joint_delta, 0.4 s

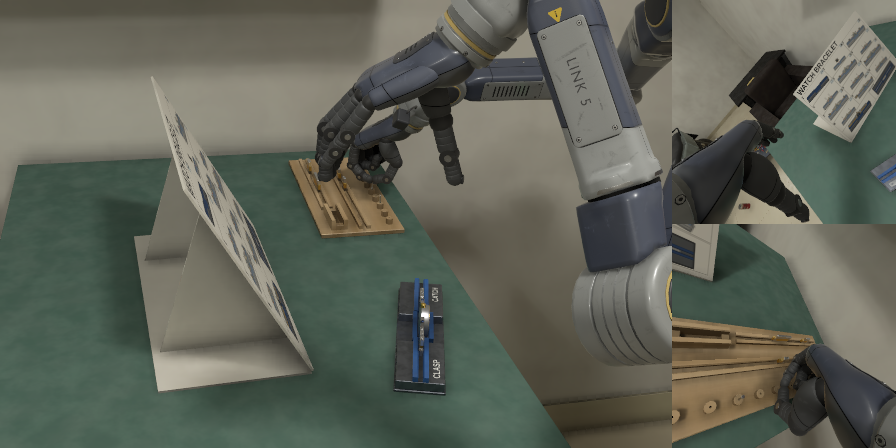R joints 72 52 -90 89 26 -61 43, 528 -361 25, -1 -3 -100, 95 -32 0, 0, tips 18 38 105, 20 51 107, 6 43 71, -10 41 62, -22 39 57. L joints 60 71 -35 111 62 -115 23, 437 321 342, 0 0 -100, -100 0 0, 96, tips 15 12 123, 21 -106 124, 4 -106 125, -13 -107 122, -28 -104 102. Torso joints 589. Base. Camera 370 1132 676, 13 -89 -44, -99 -16 3

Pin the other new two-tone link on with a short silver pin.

R500503503504504495499500t500503499i500497498m500500498r500501499l500501498 B500500500
